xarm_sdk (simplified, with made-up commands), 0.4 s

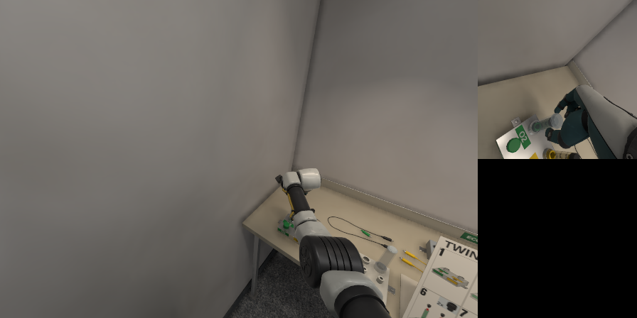R 732 -162 153, 0 -2 -100, 100 -6 0, 21, tips 16 20 125, 15 67 126, 7 45 70, -10 41 62, -22 40 57. Base. Camera 84 10 719, 86 12 -49, 14 -99 0
arm.set_servo_cartesian([731.9, -161.8, 153.1, -179.8, 1.0, 86.3])
arm.set_gripper_position(184)
arm.move_thumb(16.2, 20.1, 124.7)
arm.move_index(15.1, 67.2, 125.7)
arm.move_middle(6.8, 44.6, 70.3)
arm.move_ring(-9.5, 41.2, 62.4)
arm.move_little(-21.7, 40.0, 57.0)
base.move(0.0, 0.0, 0.0)

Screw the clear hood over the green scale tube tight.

arm.set_servo_cartesian([731.8, -162.4, 153.0, -179.8, 1.1, 86.3])
arm.set_gripper_position(143)
arm.move_thumb(14.9, 24.8, 124.7)
arm.move_index(15.2, 65.2, 125.7)
arm.move_middle(5.8, 43.7, 74.2)
arm.move_ring(-9.5, 40.2, 65.4)
arm.move_little(-20.7, 38.9, 59.2)
base.move(0.1, -0.1, 0.0)
